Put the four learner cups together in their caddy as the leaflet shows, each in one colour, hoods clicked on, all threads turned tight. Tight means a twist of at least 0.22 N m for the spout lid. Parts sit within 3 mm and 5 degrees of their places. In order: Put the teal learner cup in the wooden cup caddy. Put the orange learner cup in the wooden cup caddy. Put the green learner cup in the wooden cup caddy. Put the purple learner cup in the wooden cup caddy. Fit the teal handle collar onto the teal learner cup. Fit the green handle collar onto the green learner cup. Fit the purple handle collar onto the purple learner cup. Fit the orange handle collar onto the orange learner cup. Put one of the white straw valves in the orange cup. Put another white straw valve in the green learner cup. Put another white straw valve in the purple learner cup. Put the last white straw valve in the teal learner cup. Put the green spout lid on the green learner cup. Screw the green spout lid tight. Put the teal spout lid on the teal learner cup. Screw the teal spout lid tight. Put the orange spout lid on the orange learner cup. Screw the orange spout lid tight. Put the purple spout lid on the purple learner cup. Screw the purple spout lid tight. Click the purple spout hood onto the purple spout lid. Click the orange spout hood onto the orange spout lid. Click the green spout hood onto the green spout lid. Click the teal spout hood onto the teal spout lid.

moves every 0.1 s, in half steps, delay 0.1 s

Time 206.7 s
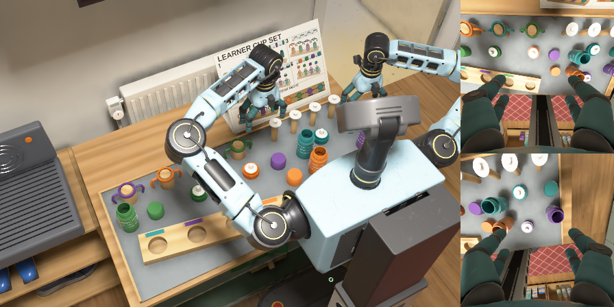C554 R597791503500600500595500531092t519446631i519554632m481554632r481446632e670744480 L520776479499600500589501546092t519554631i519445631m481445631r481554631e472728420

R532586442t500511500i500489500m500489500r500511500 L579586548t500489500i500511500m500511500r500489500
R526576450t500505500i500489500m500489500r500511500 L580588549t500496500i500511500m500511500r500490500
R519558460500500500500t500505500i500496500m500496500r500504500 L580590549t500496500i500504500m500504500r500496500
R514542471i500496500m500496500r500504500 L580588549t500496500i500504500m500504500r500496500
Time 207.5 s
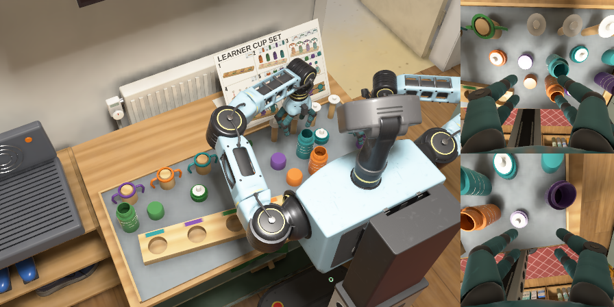C554 R605812491500600500595500531056t519464631i519536631m481536631r481464631e678752471 L546805496500600499589501546055t519536631i519465631m481465631r481535631e495742440

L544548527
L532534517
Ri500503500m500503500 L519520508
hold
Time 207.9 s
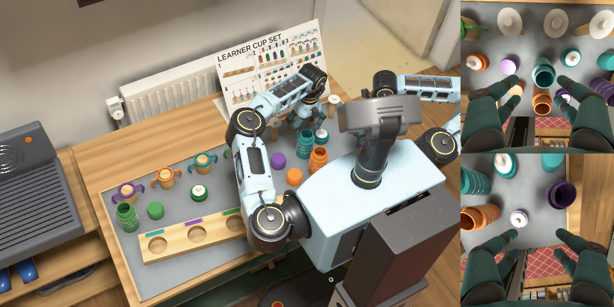C554 R605812491500600500595500531059t519462631i519537631m481537631r481463631e678752471 L556815502500600499589500546059t519538631i519463631m481463631r481537631e507749444

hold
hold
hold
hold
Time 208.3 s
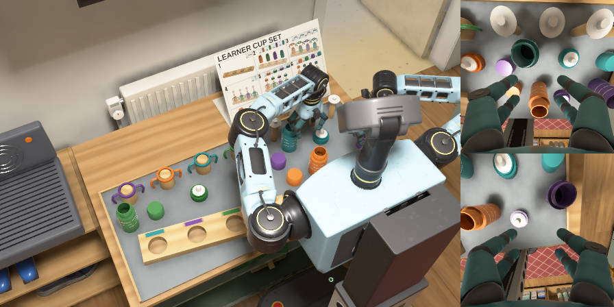C554 R605812491500600500595500531060t519462631i519538631m481538631r481463631e678752471 L556816502500600500589500546059t519538631i519462631m481462631r481538631e507749444

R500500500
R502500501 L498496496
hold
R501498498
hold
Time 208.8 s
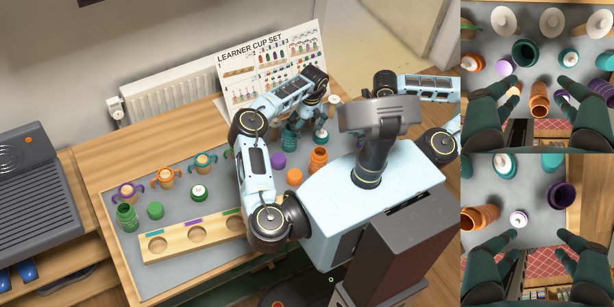C554 R605812491500600500595500531060t519462631i519538631m481538631r481463631e678752471 L556816502500600500589500546059t519538631i519462631m481462631r481538631e507749444

hold
L486500507
L472500517
L455500528
L448500535
